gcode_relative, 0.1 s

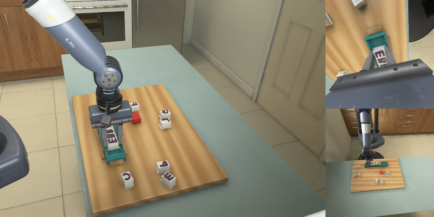R 377 -172 67, 0 0 -100, -92 39 0, 31. Base. Camera 25 -729 623, 59 59 -56, 73 -68 5

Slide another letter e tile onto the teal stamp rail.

G91 G1 X0.5 Y1.5 Z0.0 A0.0 B0.0 C0.0 S21.9
